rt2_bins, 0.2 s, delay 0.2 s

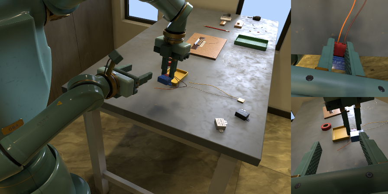R 348 321 968, -4 98 -17, 100 4 -1, 66. L 378 445 913, 1 -11 -99, 100 -1 1, 19. Camera 728 -144 1322, -48 64 -60, 78 62 3

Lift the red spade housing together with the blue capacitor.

0 128 131 126 128 128 128 101 120 121 132 125 128 130 255
